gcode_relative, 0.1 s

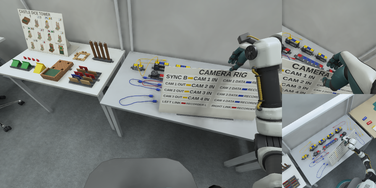R 526 -431 1142, 15 8 -99, 93 -34 11, 37, tips 15 22 123, 21 73 125, 4 75 125, -12 77 121, -27 80 110. Base. Head -1 51. Camera 70 -6 1509, 62 0 -78, -1 -100 0

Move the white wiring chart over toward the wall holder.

G91 G1 X10.3 Y0.4 Z-4.6 A-1.0 B2.9 C2.9 S43.6
M100 (thumb) -0.4 -1.9 -0.2
M100 (index) 0.0 1.1 -0.1
